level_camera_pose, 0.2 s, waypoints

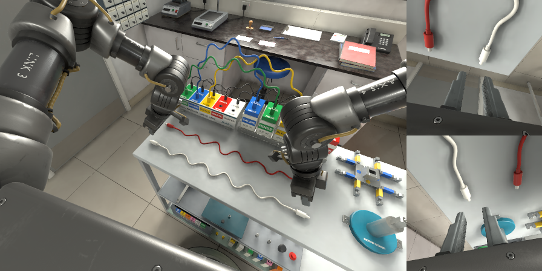R 301 516 189, 36 91 -22, 52 0 85, 26. L -187 523 456, -38 91 19, -44 0 -90, 26. Base. Camera 610, 0 78 63, 100 0 0
R575629297536591478552500585026 L453631364462591519456500410026 B500500500

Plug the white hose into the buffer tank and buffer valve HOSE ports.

R576635293548583473548501588026 L452635361451583527452500412026
